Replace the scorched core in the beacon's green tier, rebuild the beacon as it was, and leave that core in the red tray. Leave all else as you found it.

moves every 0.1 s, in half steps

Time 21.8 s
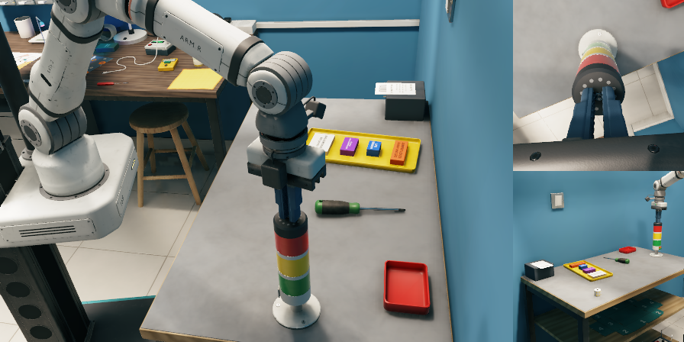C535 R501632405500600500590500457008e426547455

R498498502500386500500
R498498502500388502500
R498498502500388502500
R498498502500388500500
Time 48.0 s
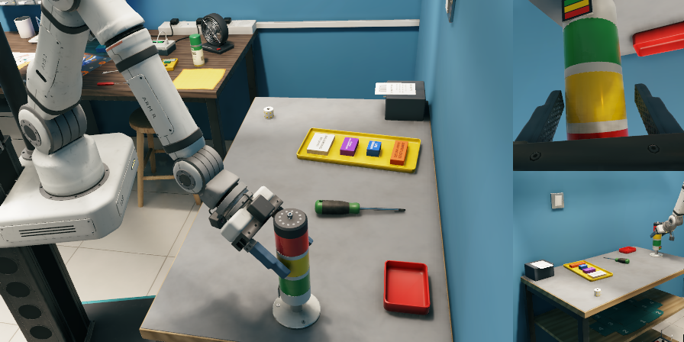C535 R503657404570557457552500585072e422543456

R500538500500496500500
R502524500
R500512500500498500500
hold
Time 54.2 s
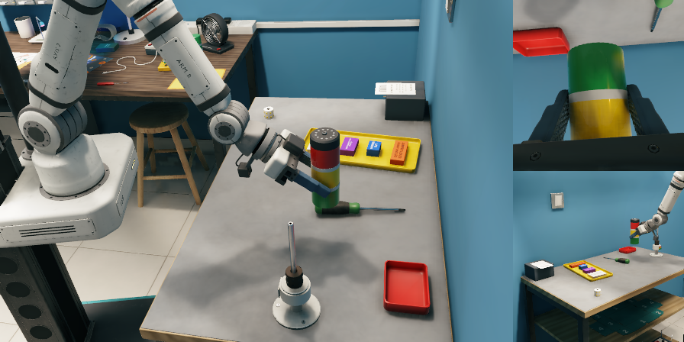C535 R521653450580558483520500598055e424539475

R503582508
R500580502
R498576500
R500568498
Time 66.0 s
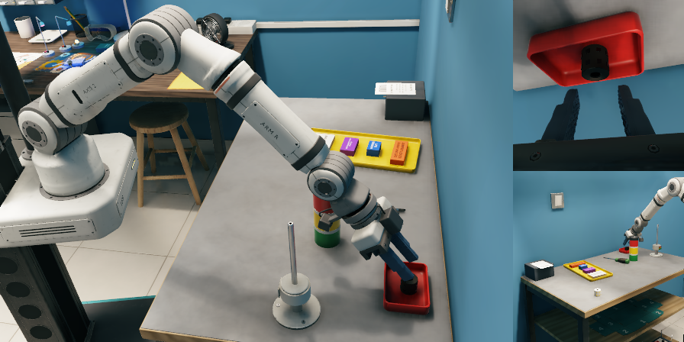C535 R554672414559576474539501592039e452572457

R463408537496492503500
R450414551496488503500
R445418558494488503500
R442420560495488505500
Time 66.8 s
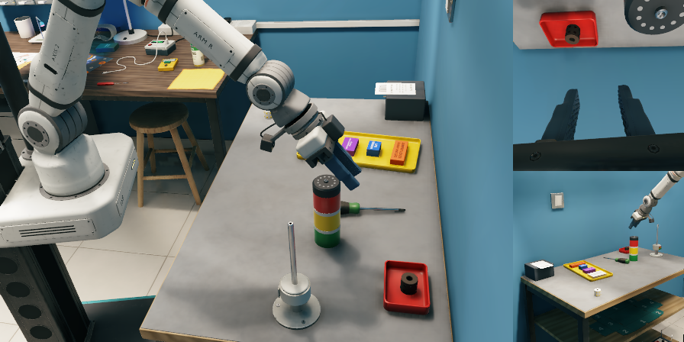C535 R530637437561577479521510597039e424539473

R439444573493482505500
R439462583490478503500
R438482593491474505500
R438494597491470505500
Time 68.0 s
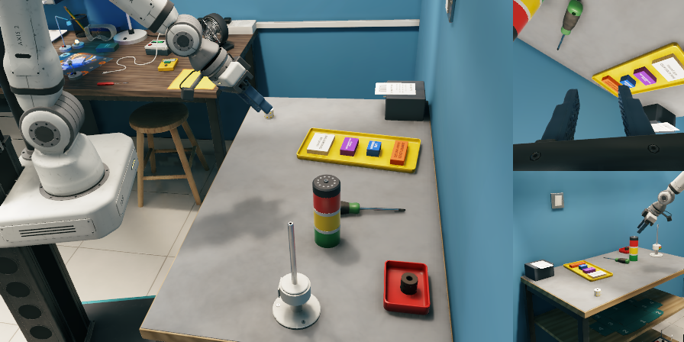C535 R489630497563578503455533583039e382524491

R444500596490462501500
R446500592490462501500
R449500588492464499500
R459500570494470499500
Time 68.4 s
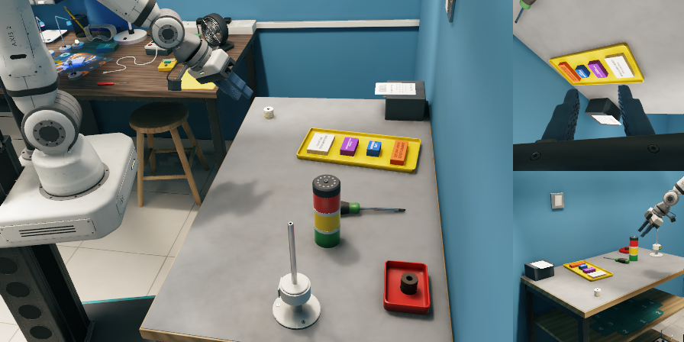C535 R477630514561578513435539566039e373523491

R470500550496480501500
R484500530498488500500
hold
hold
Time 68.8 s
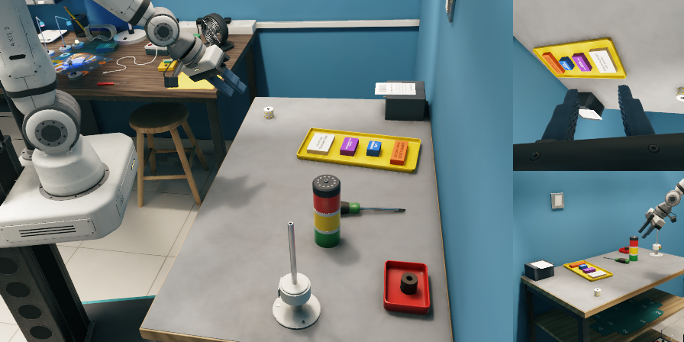C535 R474630519560579517431540560039e370523490

hold
R504508516502500502517
R507518533506500501500
R510536559510500503500
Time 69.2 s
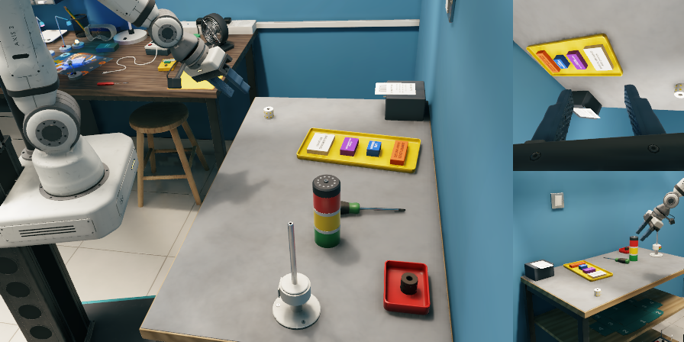C535 R475632524559578519430537561056e373523491

R511550581515498504500
R513560595517500506500
R512562601517500506500
R510562604517502506500
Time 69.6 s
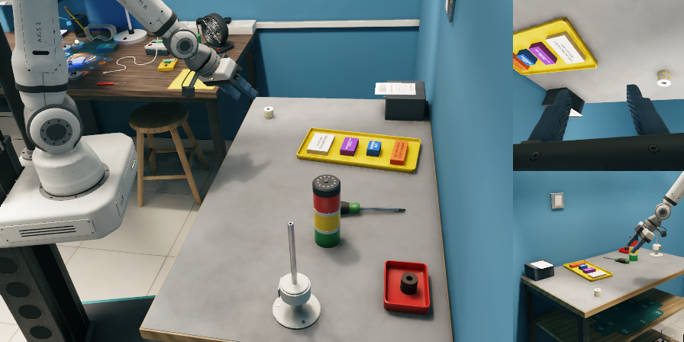C535 R477645543556578528429527565056e391525499

R510562604517502506500
R512562601517502508500
R512562601517504508500
R512562601517506510500
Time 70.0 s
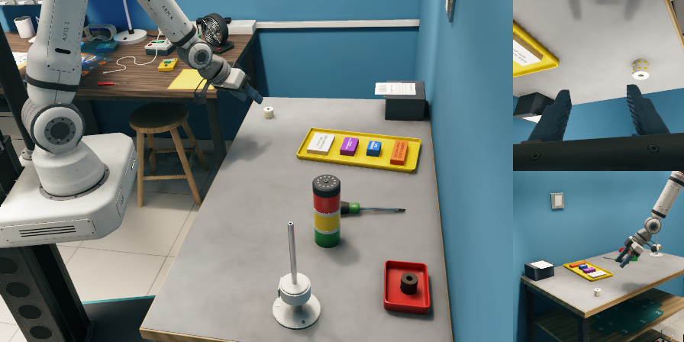C535 R480659565552578535430515570056e407532514

R511562599517506510500
R511560595517506508500
R510554587515506508500
R507540568511504507500
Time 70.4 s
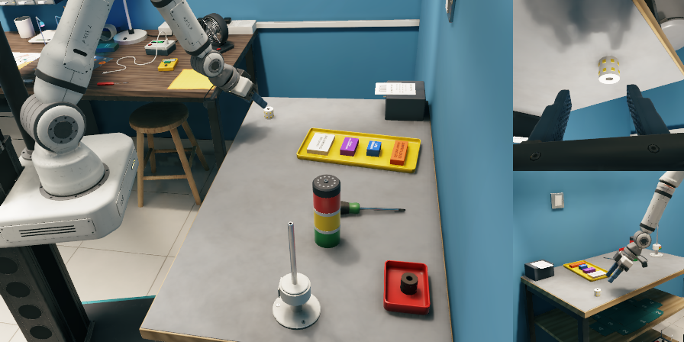C535 R482671584549577541433503574056e418543529

R506526542507502505500
R503512520504502503500
hold
hold
hold
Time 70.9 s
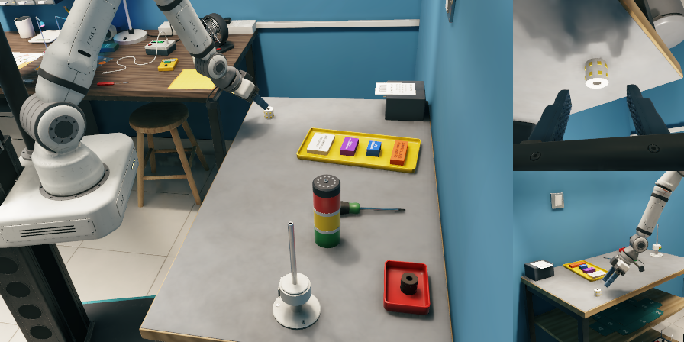C535 R482674588548577543434500575056e421546533

hold
R504506501
R511514505
R520528513
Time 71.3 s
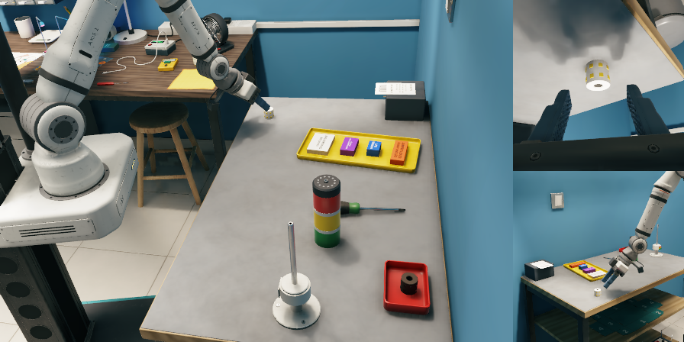C535 R484676589548577543434500575056e422548534

R527538519
R527542523
R525538521
R518528516
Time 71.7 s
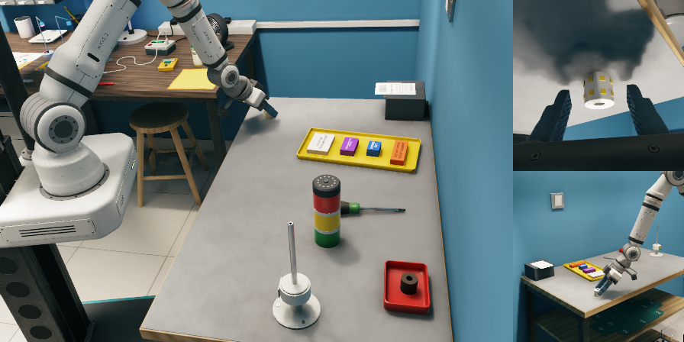C535 R489684593548577542434500575056e428555539

R512518511
R504508503
hold
hold
R500500500
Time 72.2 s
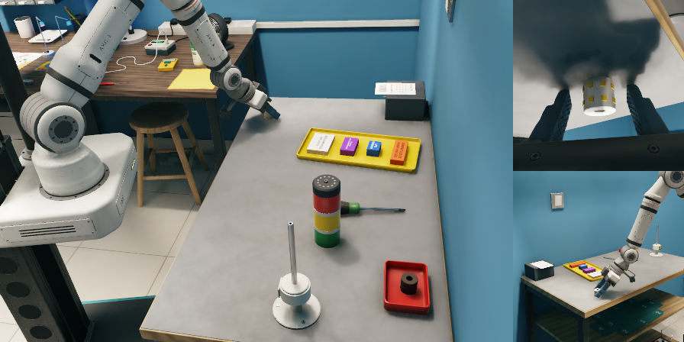C535 R490686594548577543434500575056e430558541

hold
R498498500500500498470
hold
R498498500
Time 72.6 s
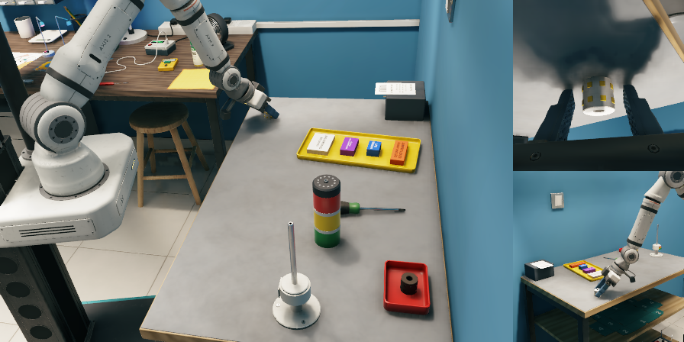C535 R490686594549576542434500575045e430558541

hold
hold
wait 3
R498498500500500500496
hold
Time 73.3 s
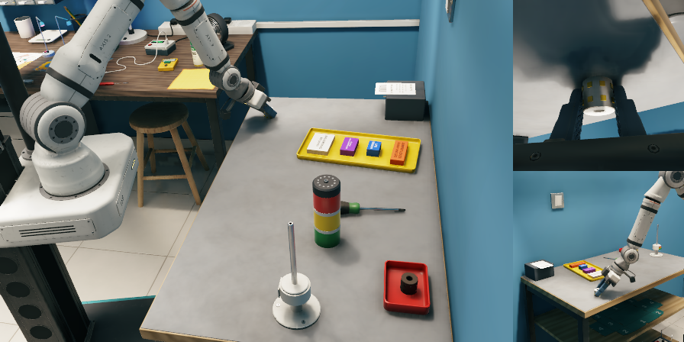C535 R490686594548576542434500575029e430558541

R500492500
R500478500
R499454494
R500432486500502500500
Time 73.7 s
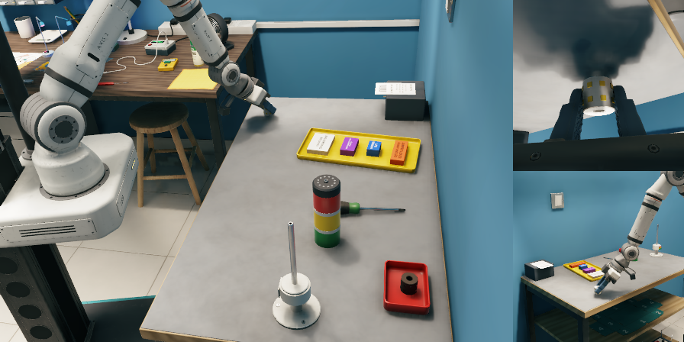C535 R490681594548576543434500575029e427554539

R501428464500506500500
R504440437500510500500
R504454413500514500500
R506464398500516500500
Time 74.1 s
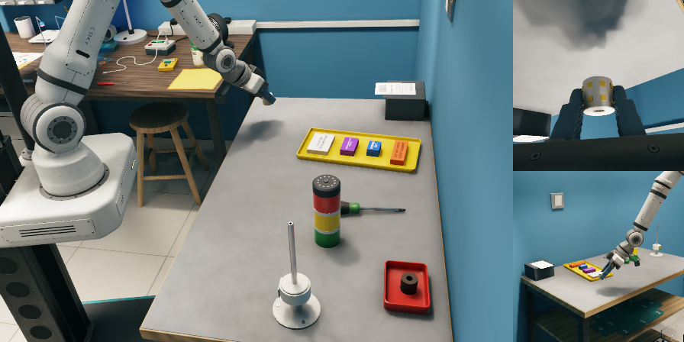C535 R490668582551576539439500579029e421544528

R505470390500518500500
R507472388500520500500
R507472388498522500500
R507472388498522500500
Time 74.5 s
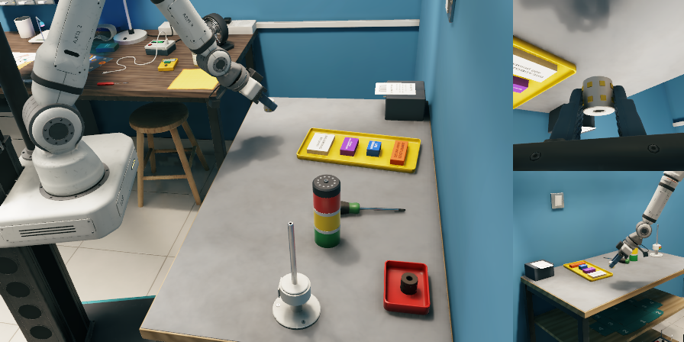C535 R492661558556576532451500587029e417537515

R507472388500522500500
R507472386500524500500
R505472386498524500500
R505472386498524500500
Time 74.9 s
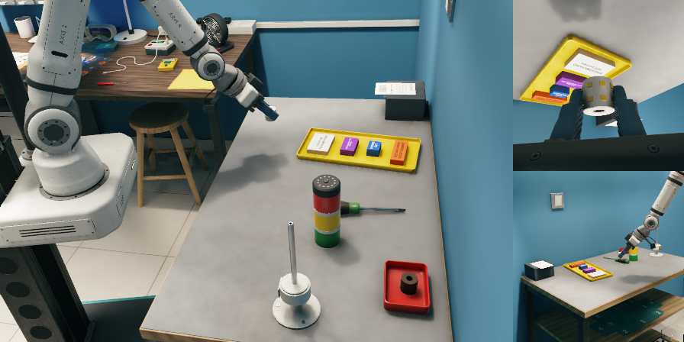C535 R493655534561576522466500594029e411532504

R507472386500526500500
R507472386500526500500
R507472386498526500500
R507472386498528500500
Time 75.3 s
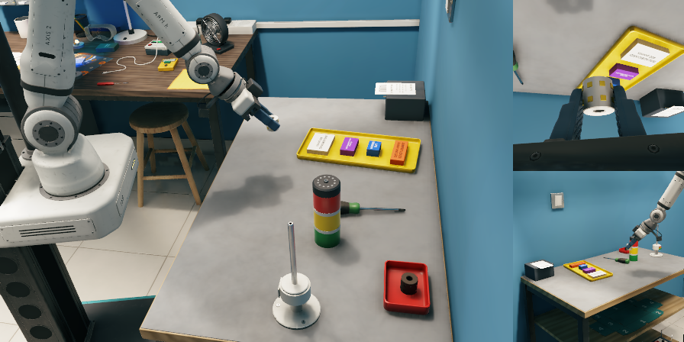C535 R495649510563577510484500599029e404528496

R507472384500528500500
R507470384500526500500
R507470384500526500500
R507470384498526500500
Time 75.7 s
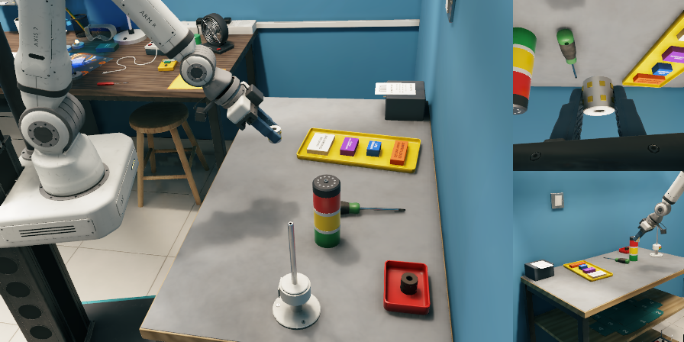C535 R496643487564577498503499600029e399527490

R506472382498526500500
R506470382500526500500
R506470382500526500500
R504470380500526500500
